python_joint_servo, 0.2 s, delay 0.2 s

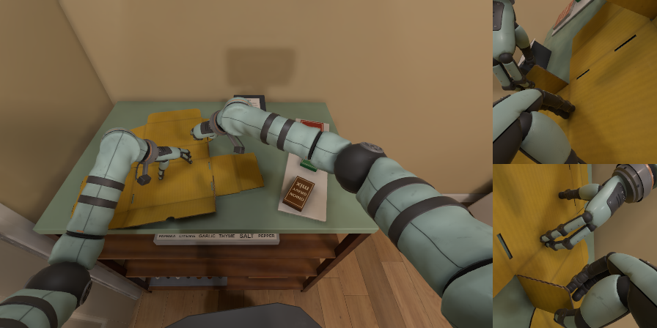R joints 72 20 -60 61 75 -43 -39, 645 47 69, 62 -2 -78, 3 100 0, 21, tips 13 22 105, 17 56 105, 4 56 105. L joints 38 17 -8 84 68 -91 -11, 571 149 12, 14 5 -99, -56 82 -3, 81, tips 12 12 103, 18 -89 104, 3 -89 105. Torso joints 272. Base. Camera 120 -10 536, 64 -9 -76, -12 -99 1
right.servo_j([1.258, 0.355, -1.041, 1.069, 1.317, -0.758, -0.678])
right.gripper.move(0.021)
right.move_thumb(0.013, 0.022, 0.105)
right.move_index(0.017, 0.056, 0.105)
right.move_middle(0.004, 0.056, 0.105)
left.servo_j([0.663, 0.303, -0.143, 1.469, 1.182, -1.595, -0.199])
left.gripper.move(0.081)
left.move_thumb(0.012, 0.012, 0.103)
left.move_index(0.018, -0.089, 0.104)
left.move_middle(0.003, -0.089, 0.105)
torso.move(0.272)
base.move(0.000, 0.000, 0.000)

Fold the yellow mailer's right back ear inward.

right.servo_j([1.247, 0.340, -1.043, 1.038, 1.318, -0.735, -0.709])
right.move_thumb(0.013, 0.023, 0.104)
right.move_index(0.018, 0.056, 0.106)
left.servo_j([0.665, 0.300, -0.147, 1.442, 1.174, -1.586, -0.211])
left.move_thumb(0.016, 0.008, 0.105)
left.move_index(0.018, -0.089, 0.105)
left.move_middle(0.004, -0.090, 0.106)
